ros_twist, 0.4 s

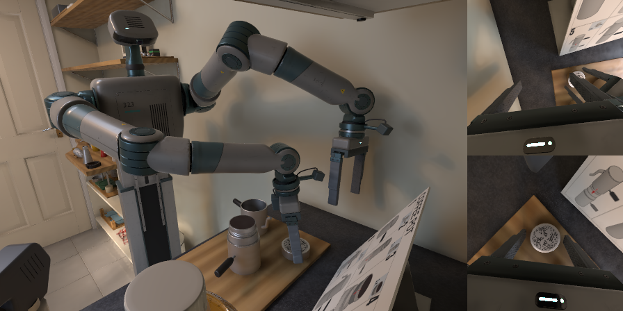R 651 231 34, 10 12 -99, 77 -64 0, 100. L 682 385 156, 5 -12 -99, 19 -97 13, 128. Camera 1102 -225 509, -82 49 -31, 52 85 -5

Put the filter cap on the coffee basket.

right_twist: {linear: {x: -0.001, y: -0.001, z: -0.002}, angular: {x: 0.00, y: 0.00, z: 0.00}}
right_gripper: {position: 0.100}
left_twist: {linear: {x: 0.000, y: 0.000, z: 0.000}, angular: {x: 0.00, y: 0.00, z: 0.00}}
left_gripper: {position: 0.128}
